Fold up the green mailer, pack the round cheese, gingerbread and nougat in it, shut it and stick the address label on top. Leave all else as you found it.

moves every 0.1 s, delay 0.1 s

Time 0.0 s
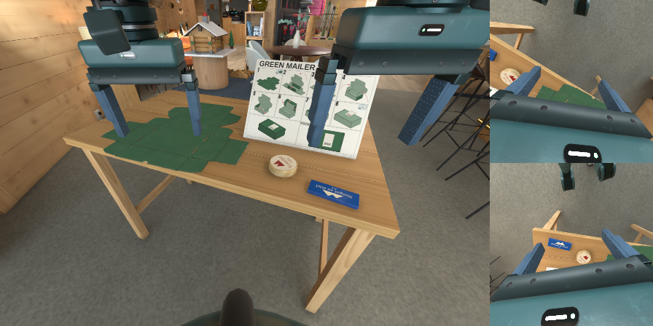C538 R537534302501600500400501497110e603491271 L465541320500600500400500497110e402499282 E498538

hold
R500498500 L500498500
R500494500e500494500 L500494500e500494500
R500489500e500488500 L500489500e500488500
R500484500e500483500 L500484500e500483500
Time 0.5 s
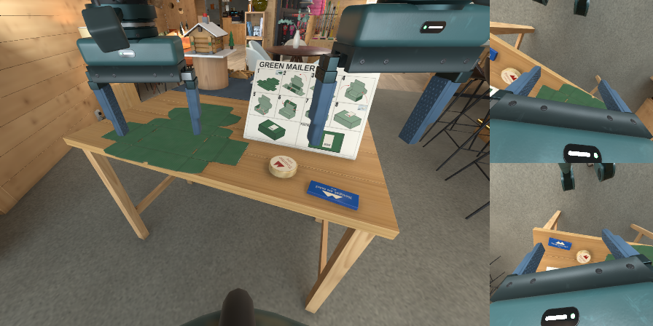C538 R537534302501600500400501497110e603491271 L465541320500600500400500497110e402498282 E498538

R500479500e500480500 L500479500e500480500
R500474500e499478500 L500474500e501478500
R500475500e499478500 L500475500e501478500
R500479500e500479500 L500479500e500479500
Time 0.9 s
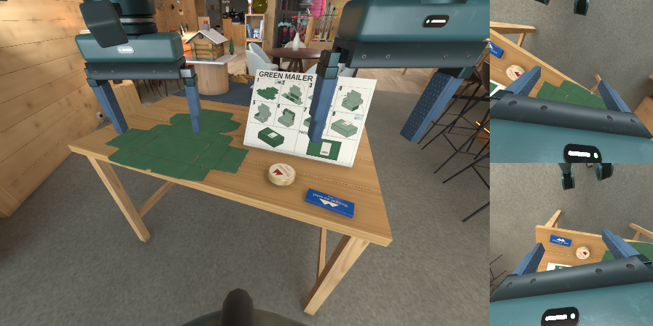C538 R537532303501600500400501497110e603491271 L465539320500600500400500497110e402498281 E498538

R500479500e500479500 L500479500e500479500
R500480500e500480500 L500480500e500480500
R500480500e500480500 L500480500e500480500
R500479500e500480500 L500480500e500480500
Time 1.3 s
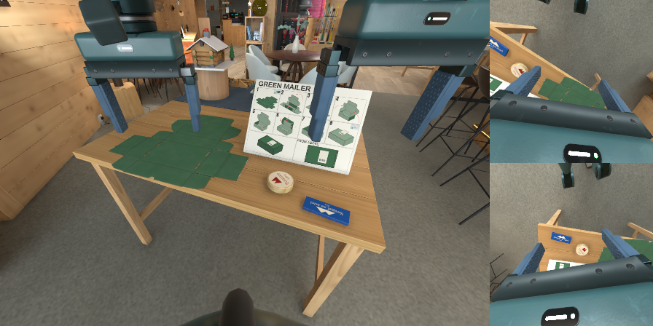C538 R537532303501600500400501497110e603491271 L465539320500600500400500497110e402498282 E498538

R500480500e500480500 L500481500e500480500
R500481500e500480500 L500480500e500480500
R500480500e500480500 L500480500e500480500
R500479500e500480500 L500479500e500480500
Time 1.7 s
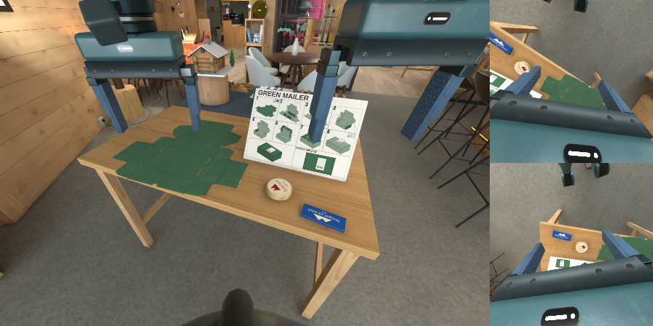C538 R537532303501600500400501497110e603491271 L465539320500600500400500497110e402498281 E498538

R500480500e500480500 L500480500e500480500
R500482500e500480500 L500481500e500480500
R500481500e500480500 L500481500e500480500
R500481500e500480500 L500481500e499480500
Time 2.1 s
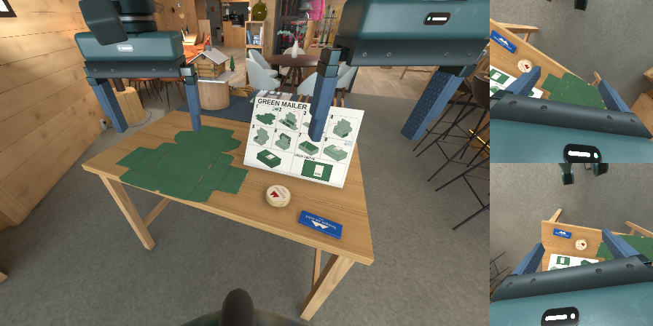C538 R537532303501600500400501497110e603491271 L465539320500600500400500497110e402498281 E498538

R500480500e500480500 L500481500e499480500
R500483500e501481500 L500483500e499481500
R500487500e501482501 L500486500e499482501
R500492500e501488501 L500492500e499489500
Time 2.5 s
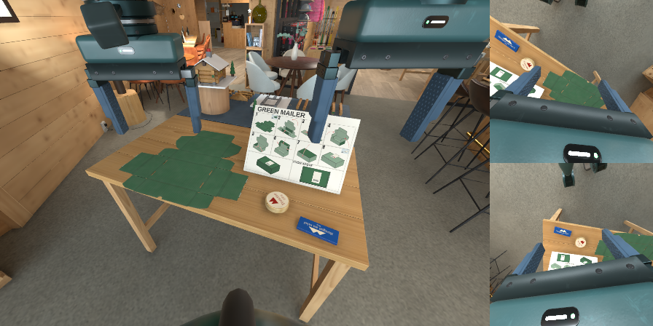C538 R537534302501600500400501497110e603491271 L465541320500600500400500497110e402498282 E498538

hold
hold
hold
hold
hold
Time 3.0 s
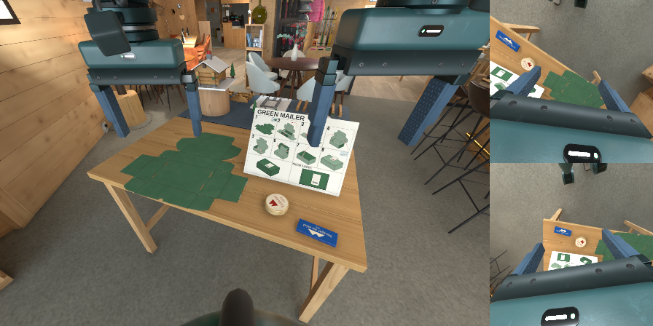C538 R537534303501600500400501497110e603491271 L465541320500600500400500497110e402499282 E498538

hold
B501502499
B503505497
B506509496
B508512495
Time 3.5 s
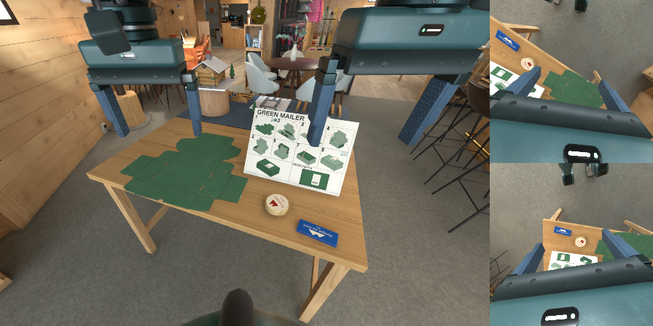C538 R537534303500600500400500497110e603491271 L465541320500600500400500497110e401499282 E498538

B509515493
B510517491
B512520490
B515523489
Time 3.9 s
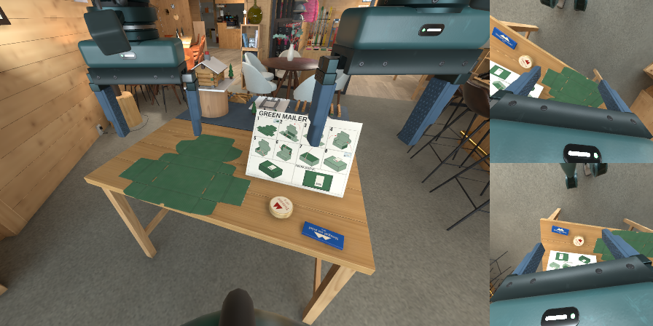C538 R537534303500600500400500497110e603491271 L465541320500600500400500497110e401499282 E498538

B516526488
B517527487
B518529486
B520531484
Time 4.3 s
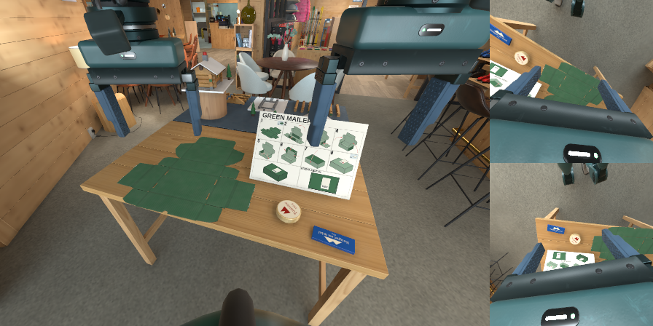C538 R537534303500600500400500497110e603491271 L465541320500600500400500497110e401499282 E498538

B521533483
B522535483
B523536483
B524537482
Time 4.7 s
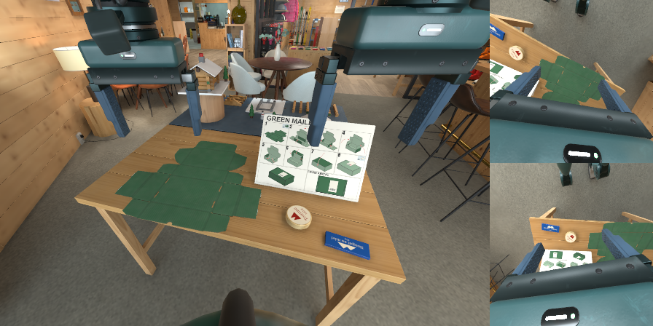C538 R537534303501600500400501497110e603491271 L465541320500600500400500497110e402499282 E498538

B524537482
B524538481
B524539481
B525539481
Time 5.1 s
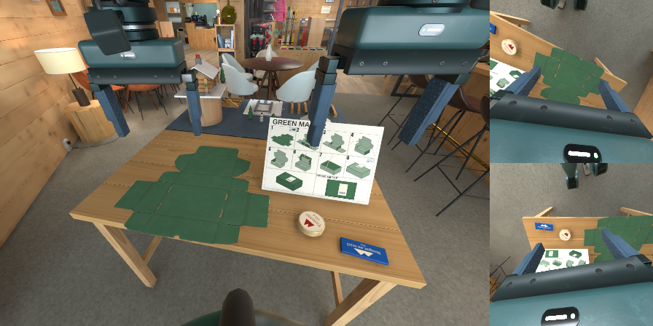C538 R537534303500600500400500497110e603491271 L465541320500600500400500497110e401499282 E498538

B525538482
B524538481
B523538481
B523536482
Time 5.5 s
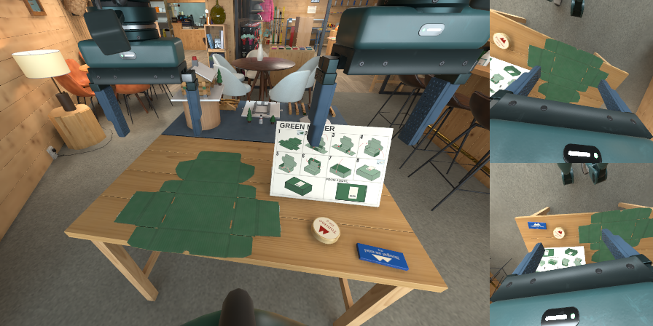C538 R537534303501600500400501497110e603491271 L465541320500600500400500497110e402499282 E498538

B522535483
B521533484
B520532485
B519530486
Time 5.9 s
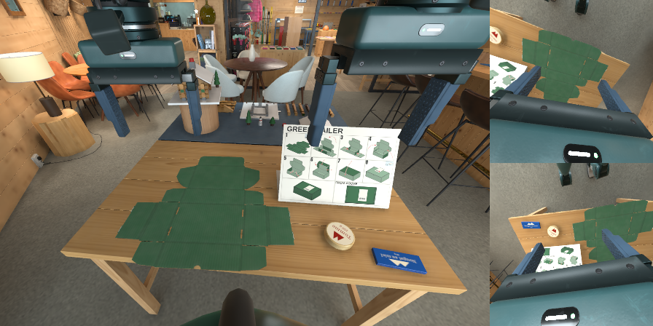C538 R537534303501600500400501497110e603491271 L465541320500600500400500497110e402499282 E498538

B518528486
B517526487
B515524488
B513521490
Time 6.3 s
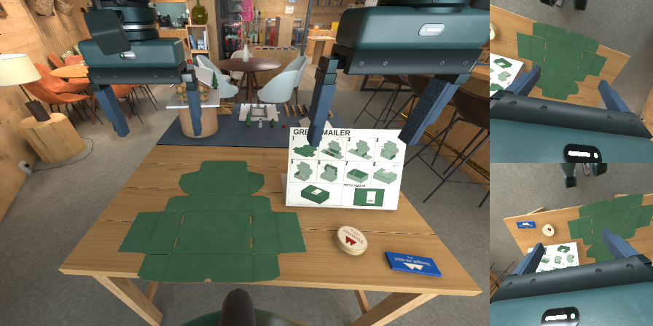C538 R537534302501600500400501497110e603491271 L465541320500600500400500497110e402499281 E498538

B511518491
B510515492
B508512494
B506510496
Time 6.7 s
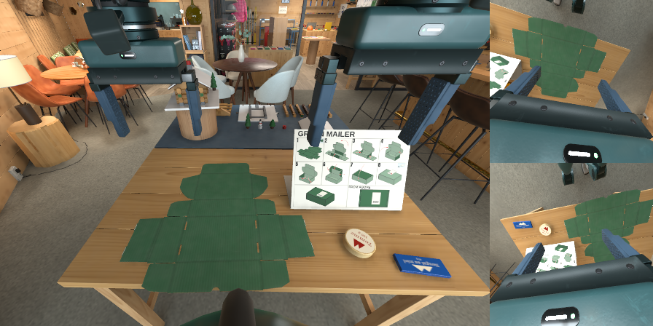C538 R537534302501600500400501497110e603491271 L465541320500600500400500497110e402499281 E498538

B504507497
hold
hold
hold
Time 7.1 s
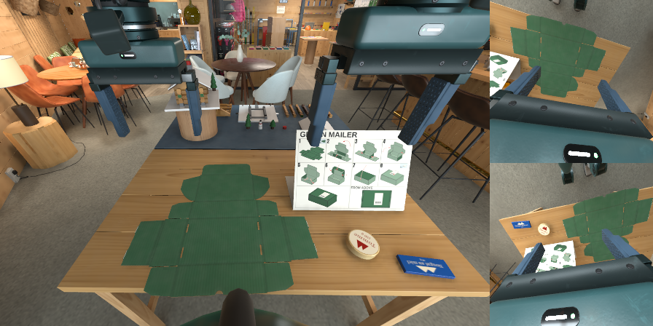C538 R537534302501600500400501497110e603491271 L465541320500600500400500497110e402499282 E498538

hold
hold
E500502
E500518
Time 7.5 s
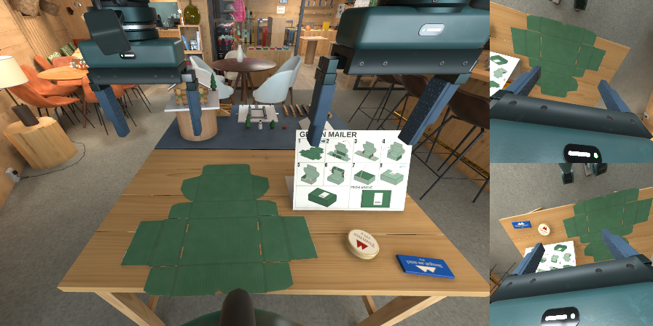C538 R537534303501600500400501497110e603491271 L465541320500600500400500497110e402499282 E498538

E501542
E502563
E502566
E502548
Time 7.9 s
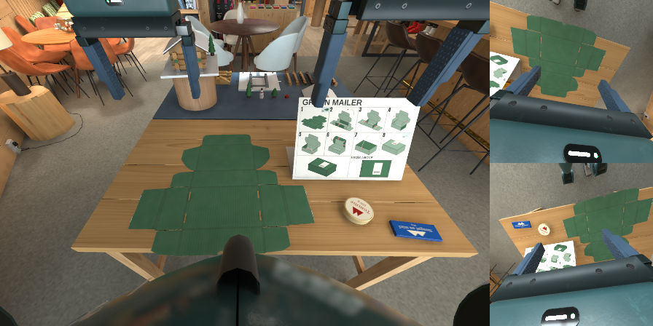C551 R537530304501600500400501497110e604487272 L466537322500600500400500498110e402494284 E499551

hold
hold
hold
hold
